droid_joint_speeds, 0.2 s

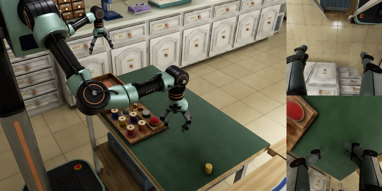R joints 4 49 88 47 -90 41, 437 -519 100, 3 -3 -100, 73 -68 4, 45, tips 0 -32 146, 12 31 147, -12 31 147. L joints 18 17 91 17 -109 0, 505 337 115, 0 0 -100, -100 0 0, 126, tips 0 75 145, 12 -74 147, -12 -74 146. Torso joints 824. Base. Camera -117 -1169 827, 44 71 -56, 84 -54 -2

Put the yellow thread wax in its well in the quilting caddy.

[0.10, 0.18, -0.44, 0.14, 0.24, -0.24, 0.64, 0.000, 0.000, 0.000, 0.000, 0.000, 0.000, 0.000, 0.000, 0.000, 0.00, 0.00, 0.00, 0.00, 0.00, 0.00, 0.00, 0.000, 0.000, 0.000, 0.000, 0.000, 0.000, 0.000, 0.000, 0.000, 0.000, 0.000, 0.000, 0.00]
